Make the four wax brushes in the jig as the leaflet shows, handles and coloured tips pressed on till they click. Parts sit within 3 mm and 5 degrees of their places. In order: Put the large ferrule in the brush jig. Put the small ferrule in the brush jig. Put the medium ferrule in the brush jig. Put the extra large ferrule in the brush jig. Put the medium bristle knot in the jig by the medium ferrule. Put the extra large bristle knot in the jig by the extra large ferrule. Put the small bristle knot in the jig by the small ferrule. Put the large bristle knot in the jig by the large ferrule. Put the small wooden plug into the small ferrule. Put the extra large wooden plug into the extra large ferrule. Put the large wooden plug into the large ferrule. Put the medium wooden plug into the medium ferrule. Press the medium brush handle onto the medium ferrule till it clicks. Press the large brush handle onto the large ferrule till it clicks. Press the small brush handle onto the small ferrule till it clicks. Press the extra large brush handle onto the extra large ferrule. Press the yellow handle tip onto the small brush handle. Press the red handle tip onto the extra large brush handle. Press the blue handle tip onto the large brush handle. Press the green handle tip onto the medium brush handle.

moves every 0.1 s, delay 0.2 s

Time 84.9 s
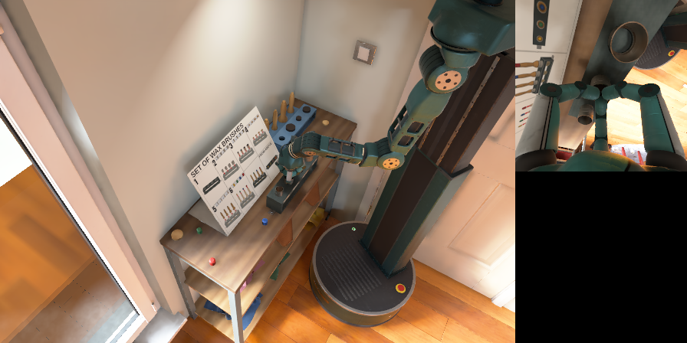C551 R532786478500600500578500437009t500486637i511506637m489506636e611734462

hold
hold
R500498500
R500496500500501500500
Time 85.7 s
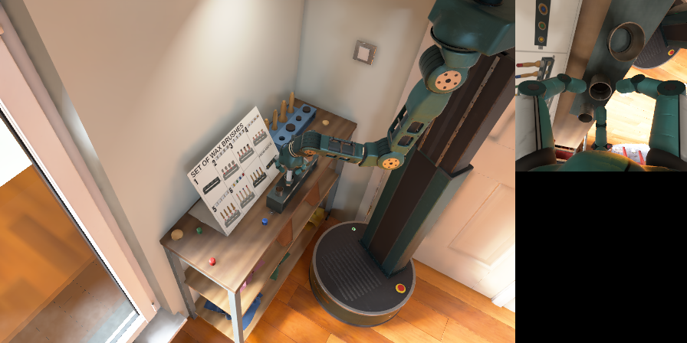C551 R532783479500600500576500435049t500467638i528516638m472516637e611734462

R504500558500516500500
R504503564500516500500
R504504566500516500500
R505504565501516500500
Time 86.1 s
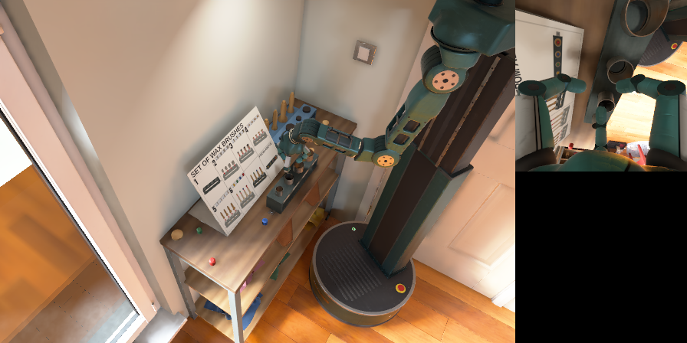C551 R533781497500600499563500422049t500467638i528516638m472516637e606733466

R505504565501517500500
R505504565501517500500
R504503566501517500500
R504503564501516500500
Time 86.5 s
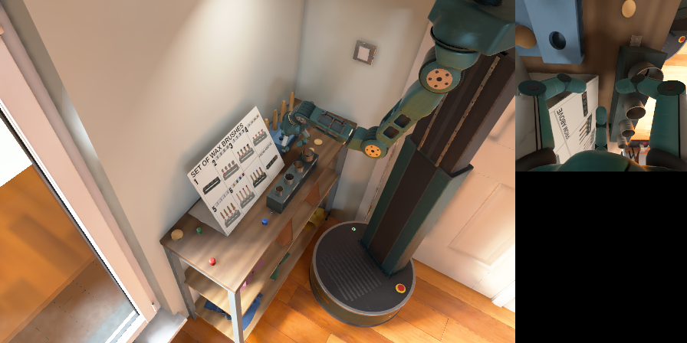C551 R535783521500600499545499411049t500467638i528516638m472516637e601731473

R504504559501515500500
R504506550501513500500
R502508534501511500500
R501509519501509500500
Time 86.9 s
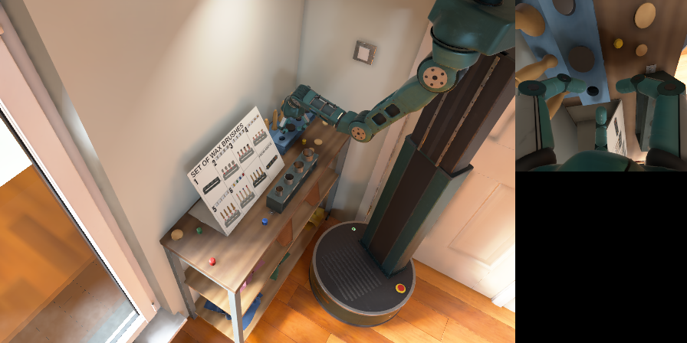C551 R538784546500600499524499403049t500467638i528516638m472516637e592725487

R500507507501506500500
hold
R500501499501500500500
hold
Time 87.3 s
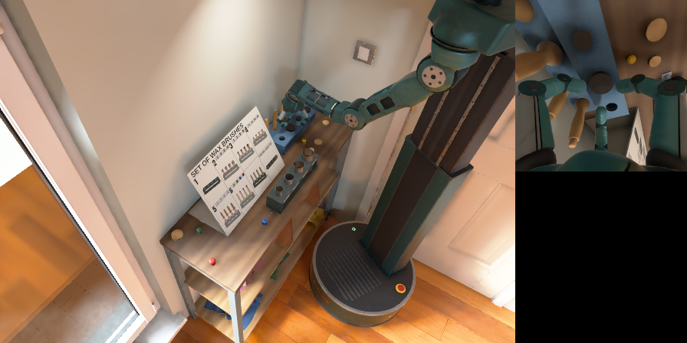C551 R538788557500600499510499401049t500467638i528516638m472516637e588720495

R500501500
R500506500
R500512499
R500516499
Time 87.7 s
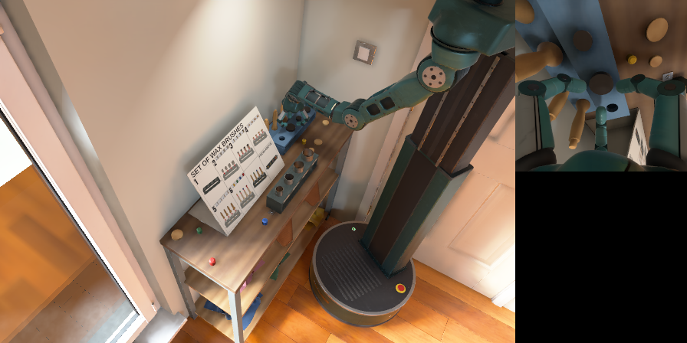C551 R538788557500600500511500401049t500467638i528516638m472516637e588720494

R499517500
R500514500
R500511500
hold
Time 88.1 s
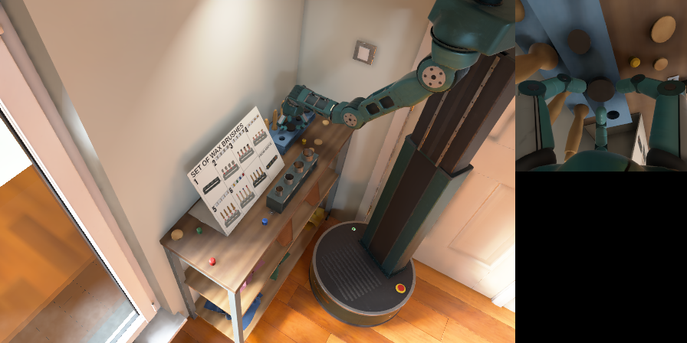C551 R538794556500600500511500401049t500467638i528516638m472516637e587719495

R500502500
hold
hold
Rt500505499i496498499m504498499
hold
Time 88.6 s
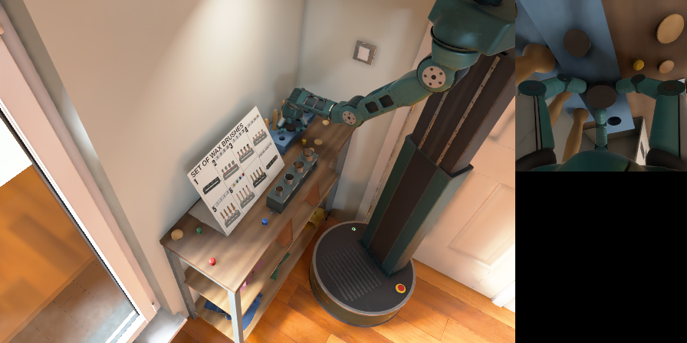C551 R538796556500600500511500401049t500467638i528516637m472516637e586718496

hold
Rt500505500i495497500m505497500
Rt500504498i497498498m503498498
Rt500507496i492495495m508495495
Rt500510494i487493492m513493492
Rt500511494i487492492m513492492
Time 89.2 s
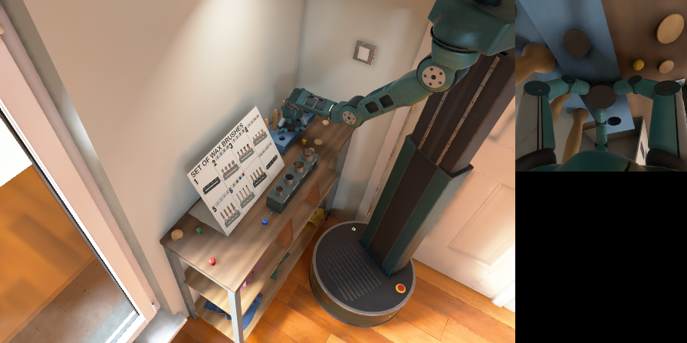C551 R538796556500600500511500401040t500473637i525514637m475514637e586718496

R500494500t500510495
R500484500
R500472500
R500461499
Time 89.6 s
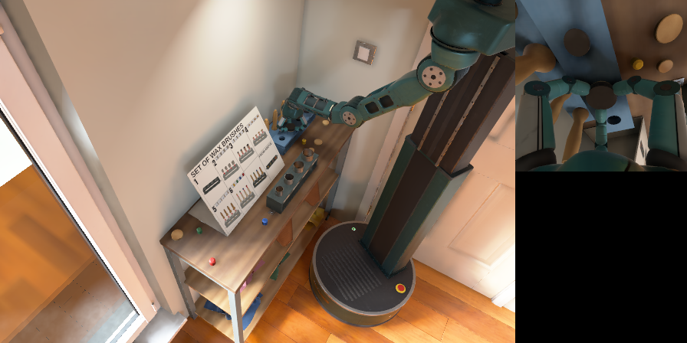C551 R538794556500600500511500401038t500473636i524514636m476514636e587719495

R504459488500501500500
R510465469500502499500
R516473451500503499500
R520478441500503499500
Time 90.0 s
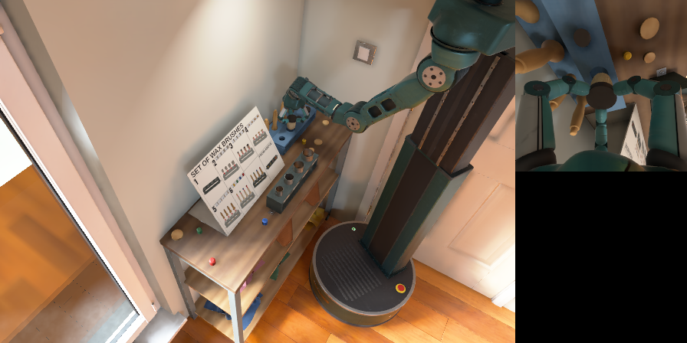C551 R540779551500600501510501400038t500473636i524514636m476514636e591724489

R521480436499503499500
R521481437499503499500
R519483443499503500500
R516486453
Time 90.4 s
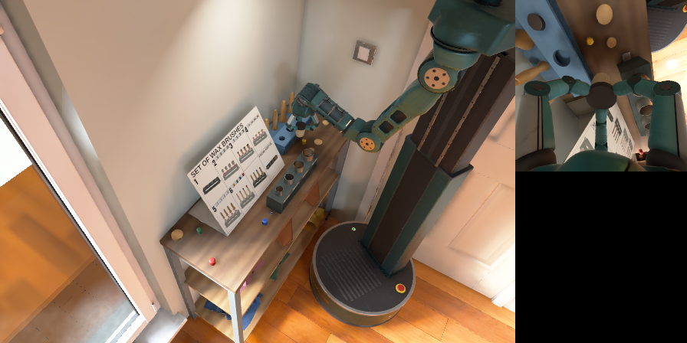C551 R548770526500600501505501400038t500473636i524514636m476514636e602731474

R511492466499502499500
R507500478
R503506488499501499500
R501509495
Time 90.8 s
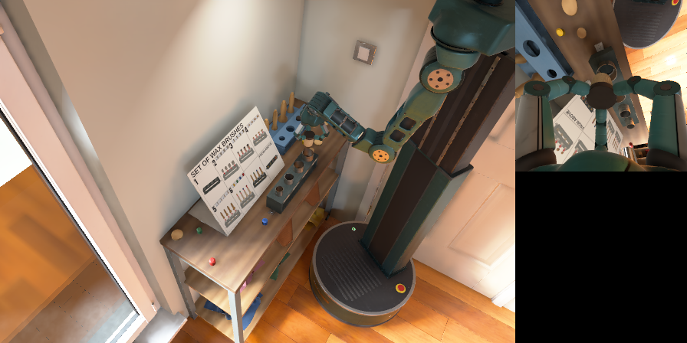C551 R553766511500600501503501400038t500473636i524514636m476514636e609733468

R500507499
hold
hold
hold
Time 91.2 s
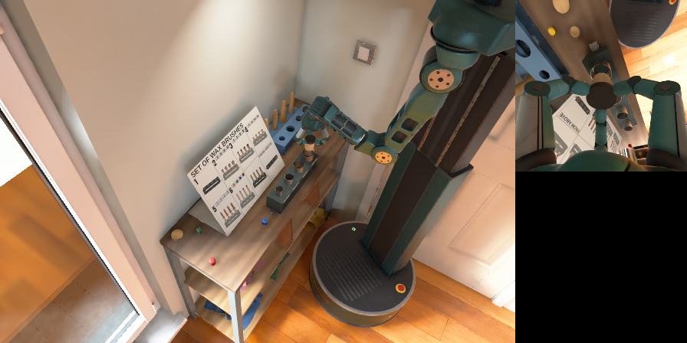C551 R553769510500600500502500400038t500473636i524514636m476514636e610734467

R500507500
R500514501
R501519501
R501519500
R500522500
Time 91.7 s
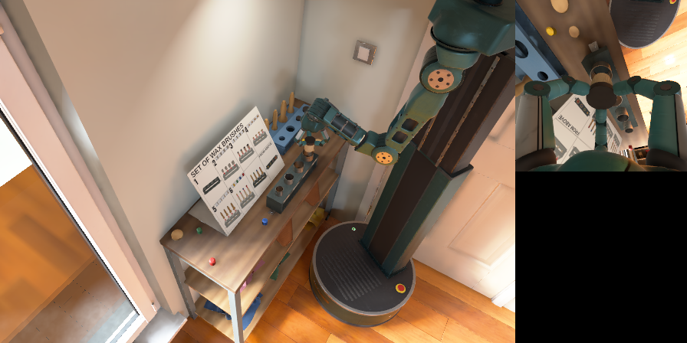C551 R553771510500600500502500400038t500473636i524514636m476514636e611734467

R500524500
R500524500
R500520500
R500512500
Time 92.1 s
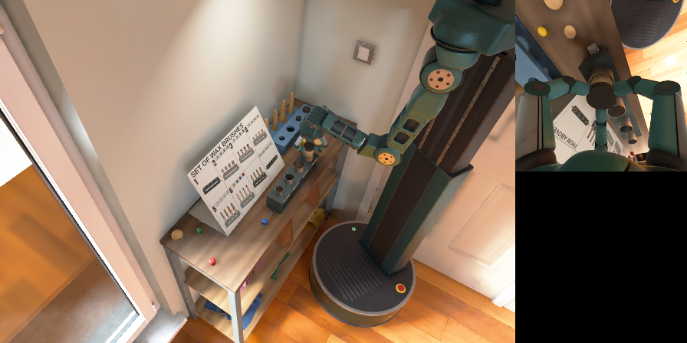C551 R553781510501600500502500400038t500473636i524514636m476514636e612734466

hold
hold
hold
Rt500505497i494497497m507496497
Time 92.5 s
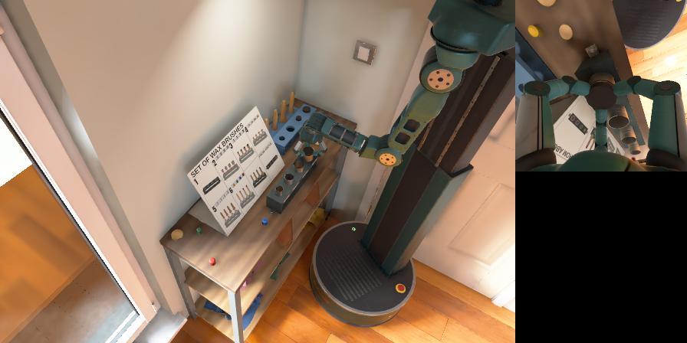C551 R553786510500600500502500400038t500473636i524514636m476514636e613734465

R500499500t500500501i499500500m501500500
Rt500499500i501500500m499500500
Rt500498500i501501500m499501500
Rt500498499i501501499m499501499
R500499500t500498500i502501500m498501500
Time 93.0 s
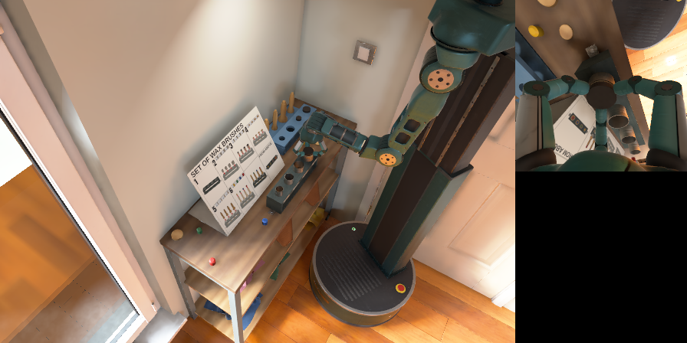C551 R553786510500600500502500400041t500472637i525515636m475515636e613734465

R500498500t500497500i503502501m497502501
R500496500t500497501i502501501m498501501
R500489502
R499482507i501500501
